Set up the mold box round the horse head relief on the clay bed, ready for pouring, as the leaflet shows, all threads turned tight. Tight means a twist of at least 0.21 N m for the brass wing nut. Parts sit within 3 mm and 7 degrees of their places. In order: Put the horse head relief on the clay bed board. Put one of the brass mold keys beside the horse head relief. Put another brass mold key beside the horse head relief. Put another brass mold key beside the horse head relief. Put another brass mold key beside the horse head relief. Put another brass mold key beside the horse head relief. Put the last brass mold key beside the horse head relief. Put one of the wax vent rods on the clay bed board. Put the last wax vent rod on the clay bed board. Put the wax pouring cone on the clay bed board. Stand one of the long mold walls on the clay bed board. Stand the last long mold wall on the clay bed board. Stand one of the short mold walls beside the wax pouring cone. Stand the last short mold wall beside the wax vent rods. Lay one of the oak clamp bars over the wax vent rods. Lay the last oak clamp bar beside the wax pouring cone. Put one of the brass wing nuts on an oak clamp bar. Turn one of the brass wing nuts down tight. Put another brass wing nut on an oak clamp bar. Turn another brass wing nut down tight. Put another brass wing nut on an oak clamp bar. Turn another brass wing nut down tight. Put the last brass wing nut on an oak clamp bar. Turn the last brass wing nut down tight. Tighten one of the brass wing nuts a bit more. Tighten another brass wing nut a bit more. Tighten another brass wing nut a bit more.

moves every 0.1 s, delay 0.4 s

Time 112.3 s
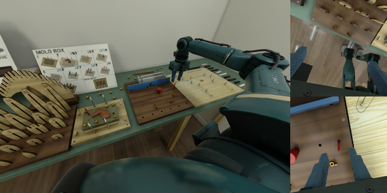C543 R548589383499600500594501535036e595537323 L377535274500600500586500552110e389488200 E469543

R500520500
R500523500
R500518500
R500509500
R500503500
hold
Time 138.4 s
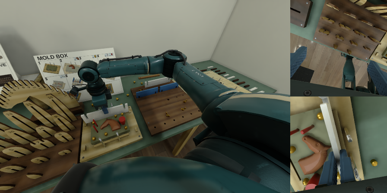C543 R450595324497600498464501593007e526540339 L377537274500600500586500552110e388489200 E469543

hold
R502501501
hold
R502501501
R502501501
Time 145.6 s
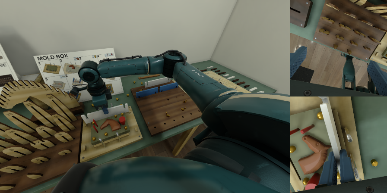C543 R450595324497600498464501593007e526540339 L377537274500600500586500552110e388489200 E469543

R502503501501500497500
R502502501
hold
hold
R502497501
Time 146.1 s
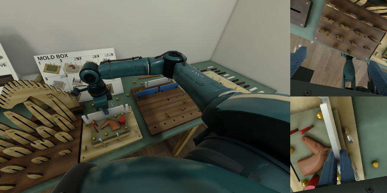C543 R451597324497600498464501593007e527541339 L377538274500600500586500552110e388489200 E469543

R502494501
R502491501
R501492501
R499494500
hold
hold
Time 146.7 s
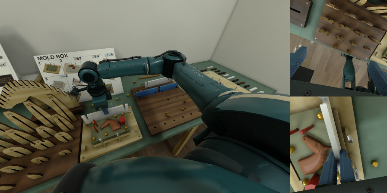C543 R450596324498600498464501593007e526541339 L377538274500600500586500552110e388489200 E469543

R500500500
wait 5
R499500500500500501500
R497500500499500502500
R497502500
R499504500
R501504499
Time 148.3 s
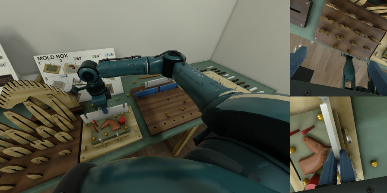C543 R450595324498600498464501593007e526541338 L377538274500600500586500552110e388489200 E469543

R502502501500501499500
R501503500
R500504500501500498500
R500503500
R500502500
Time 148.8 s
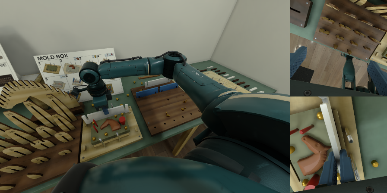C543 R450596324497600498464501593007e527541339 L377538274500600500586500552110e388489200 E469543

hold
hold
hold
R500501500
R500503500
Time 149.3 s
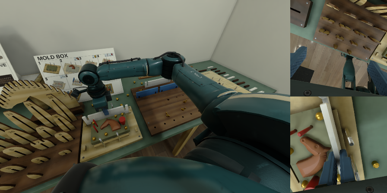C543 R450598324499600499464501593007e525542338 L377538274500600500586500552110e388489200 E469543

R500504500
R500503500
R500502500
Re499496500
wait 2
R500501500500500499510
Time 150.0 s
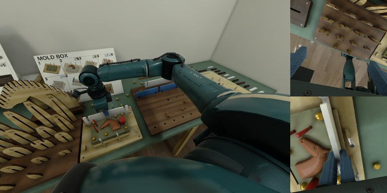C543 R450599324499600499464501593007e525542338 L377537274500600500586500552110e388489200 E469543

hold
hold
R500500500500500500500
R500499500
R500493500
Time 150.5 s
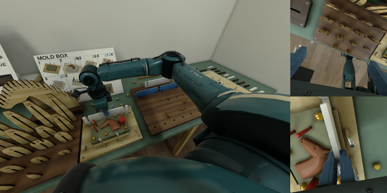C543 R450599324499600499464501593010e525541338 L377537274500600500586500552110e388489200 E469543

R501484500
R503470503
R508461509500500500540
R521466523500500500540
R534477536500500500540
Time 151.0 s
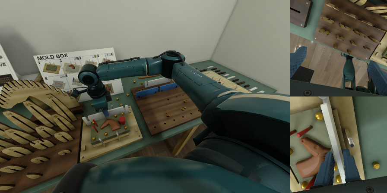C543 R450597324499600498464501593017e525541338 L377537274500600500586500552110e388489200 E469543

R541490544500500500534
R543497546e543497503
R544500546
R544500546
R544500547
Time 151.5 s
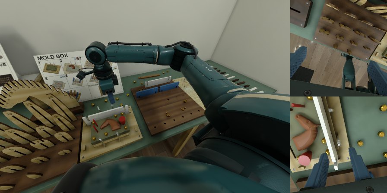C543 R460582335499600499464501593041e534534340 L377537274500600500586500552110e388489200 E469543

R544500546
R544500546e526499496
R543501546e521498496
R543501547e517499496
R544500547e514501496
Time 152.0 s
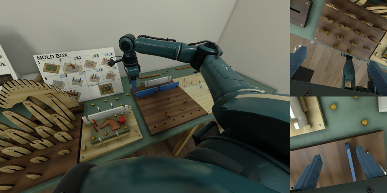C543 R481581357498600499463500593062e555534340 L377537274500600500586500552110e388489200 E469543

R543499546e506500499
R542500545e502500499
R539505542e497501501
R533509536
R521517523
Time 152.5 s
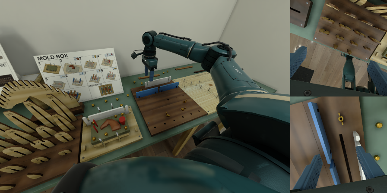C543 R506582384498600499463500593062e566535338 L377538274500600500586500552110e388489200 E469543

R509521511
R502516504
R500506501
hold
hold
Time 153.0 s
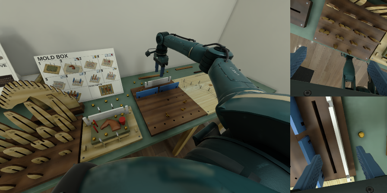C543 R523588402498600499464500593062e565537339 L377538274500600500586500552110e388489200 E469543

R498510500500500500464
R498520500
R498522500
R499518500
R499516499
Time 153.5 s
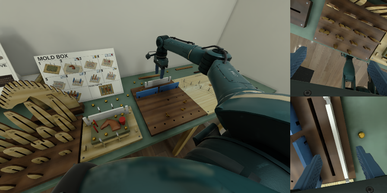C543 R523591403498600500463500593062e564538339 L377538274500600500586500552110e388489200 E469543

R500515499
R500509500
hold
hold
R500500500500500500474
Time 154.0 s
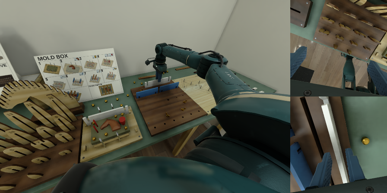C543 R522601402498600500464500593026e564543339 L377538274500600500586500552110e388489200 E469543

hold
hold
hold
hold
hold
hold
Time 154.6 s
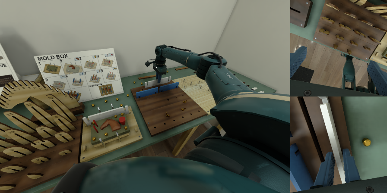C543 R522603402498600500464500593012e564544339 L377538274500600500586500552110e388489200 E469543

hold
R500493500
R500483500
R499466499
R497454496e502479500 Le501500500
R491448485e508476497
R484452472
R476467458
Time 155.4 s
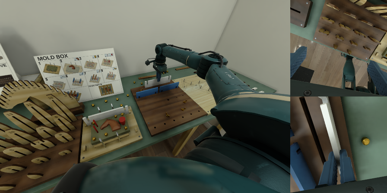C543 R522600402498600500463500593007e564543339 L377538274500600500586500552110e388489200 E469543

R469484448
R466495442
R466499442e505499498
R466501442e499497500
R465501441
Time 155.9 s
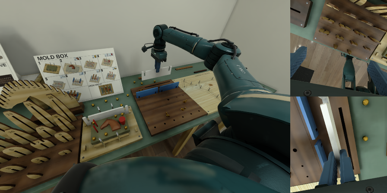C543 R516576392498600500463499593007e569533337 L377537274500600500586500552110e388489200 E469543

R465501441
R465501441
R465500441
R465500442e470493506
R465500442
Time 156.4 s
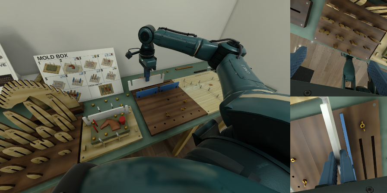C543 R499575362499600500463500593007e570532337 L377537274500600500586500552110e389489200 E469543

R466500442
R466500442
R467501443
R469507447
R472515453e455500494
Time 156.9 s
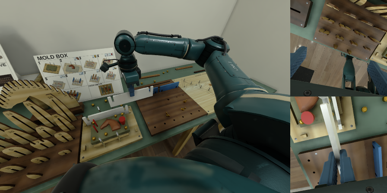C543 R483575334499600499463500593007e556530340 L377537274500600500586500552110e389488200 E469543

R480524466
R488529479
R494532490
R498529497
R500518499
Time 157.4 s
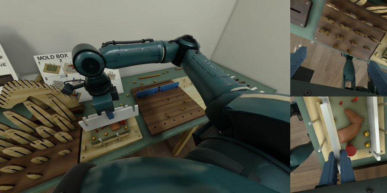C543 R465578302500600499463501593007e531529339 L377537274500600500586500552110e389488200 E469543

R500506500
hold
hold
hold
R500502499500500502500
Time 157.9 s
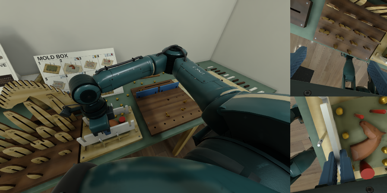C543 R461592296500600498464501593007e525536338 L377538274500600500586500552110e388489200 E469543

R500504498499500502500
R500506499
R500505500
R500504501
R499502502500500501500
R499503502
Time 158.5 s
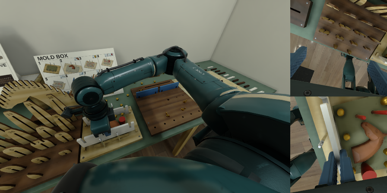C543 R461594296498600498463501593007e526537338 L377538274500600500586500552110e388489200 E469543

R500503501
R502503501
R503501501
R502502501501500499500
R500502500501500498500
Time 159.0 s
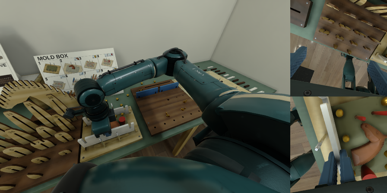C543 R461596296497600497463501593007e526538339 L377538274500600500586500552110e388489200 E469543

R500503499
R500503499
R500502499500500499500
hold
hold
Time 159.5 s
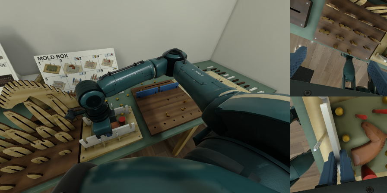C543 R461597297498600498463501593007e526539339 L377538274500600500586500552110e389489200 E469543

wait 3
R500501500
R500503500
R500504500
R500503500
R500502500
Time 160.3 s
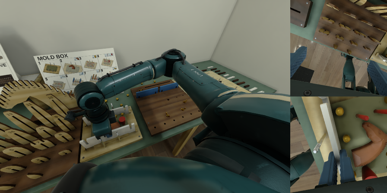C543 R461598296499600499463501593007e525539338 L377538274500600500586500552110e388489200 E469543

hold
hold
hold
R500500500500500500510
hold
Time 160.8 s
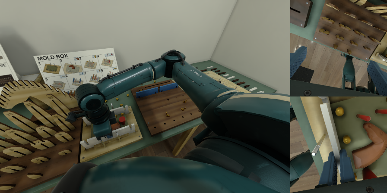C543 R461599296499600498464501593007e525540338 L377538274500600500586500552110e388489200 E469543

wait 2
R500496500
R500489500
R501478502
R504466505e507478501
R513464515500500500540
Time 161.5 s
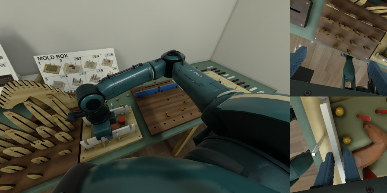C543 R461599296499600499463501593017e525540338 L377538274500600500586500552110e388489200 E469543

R526472530500500500540
R536485542500500500540
R540494546
R540499546
R540500546
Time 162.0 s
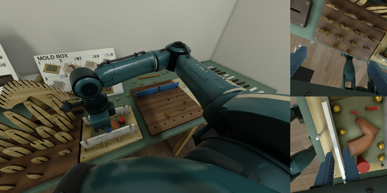C543 R464586299499600499463501593021e529532339 L377538274500600500586500552110e389489200 E469543

R540501546
R540501547e546502489
R539500547e543500487
R539499546
R540500546
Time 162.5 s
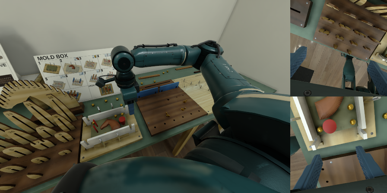C543 R483582323498600499463501593061e558534340 L377537274500600500586499552110e388489200 E469543

R541500547
R540501547
R540500547
R540500547e512499493
R540500546500500500500e508497495
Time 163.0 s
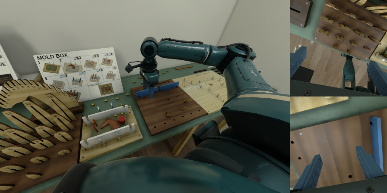C543 R504582347498600499463500593061e579534333 L377537274500600500586500552110e389488200 E469543

R537503544
R533508539
R524514529
R513520516
R504519506
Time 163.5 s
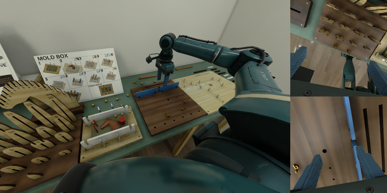C543 R525583372498600499463500593061e588536329 L377538274500600500586500552110e388489200 E469543

hold
hold
R500500500
hold
R500506500500500500465
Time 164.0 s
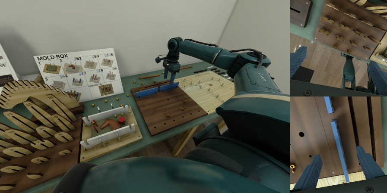C543 R536590385498600499463500593061e588538329 L377538274500600500586500552110e388489200 E469543

R499514500
R499519500
R499518501
R500516500
R500515500
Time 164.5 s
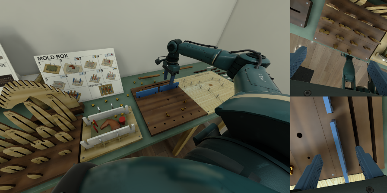C543 R536592385498600499463500593055e588539329 L377538274500600500586500552110e388489200 E469543

R500512500
hold
R500501500
R500500500501500500474
hold
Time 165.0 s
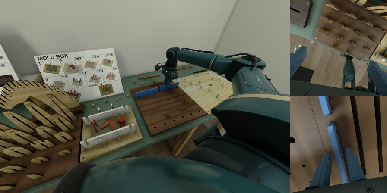C543 R536601385498600499463500593026e587541329 L377538274500600500586500552110e388489200 E469543

hold
hold
hold
hold
hold
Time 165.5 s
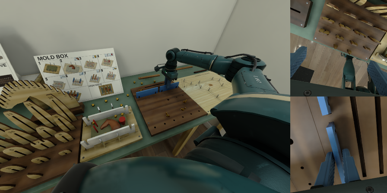C543 R536602385498600500463499593011e587542329 L377538274500600500586500552110e388489200 E469543

hold
hold
hold
R500499501500500500500
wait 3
R499492501
R499482501
R499467500
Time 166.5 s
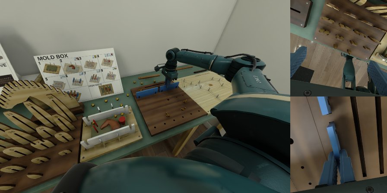C543 R536602385498600499463500593007e587542329 L377538274500600500586500552110e388489200 E469543

R498455499501501500500e500485500 Le500500501
R492449491500506500500e498482501
R483448483500513500500
R472460472500521499500
R462473462499528499500
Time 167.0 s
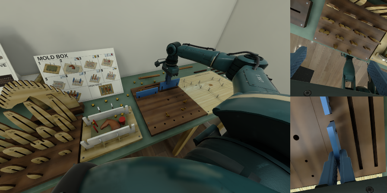C543 R536592385498600500463499593007e587540329 L377538274500600500586500552110e388489200 E469543

R456485457499532499500
R456491456500533500500
R455494455500533500500e482494509
R454495453499533501500e477490510
R455495454499533501500
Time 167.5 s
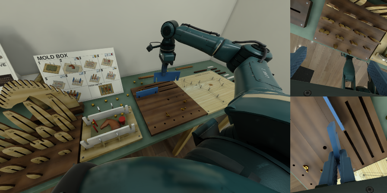C543 R522571372499600500497500600007e585533330 L377537274500600500586500552110e389488200 E469543

R455494454499534500500
R454494454499534500500
R454496456499533501500
R458502459499531501500e461488506
R463510463499527501500
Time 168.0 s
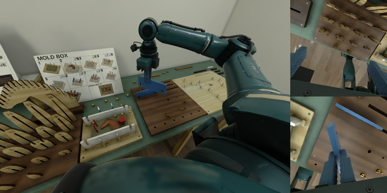C543 R499568348500600500554500584007e575529335 L377537274500600500586500552110e389489200 E469543

R473521473500520501500
R483529483500512501500
R493531492499506501500
R498527497
R500517499500501500500
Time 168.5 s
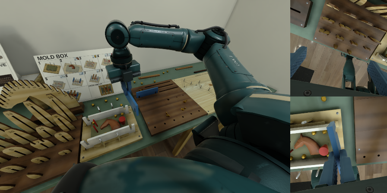C543 R480568328500600499588501548007e554524339 L377537274500600500586500552110e389489200 E469543

hold
hold
hold
R499502502
R499506503
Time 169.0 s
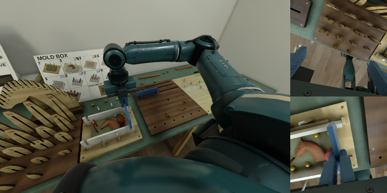C543 R475582323499600499593501536007e550529340 L377537274500600500586500552110e389489200 E469543

R499509502
R500511500
R500514499
R500517499
R500514500
R500509500
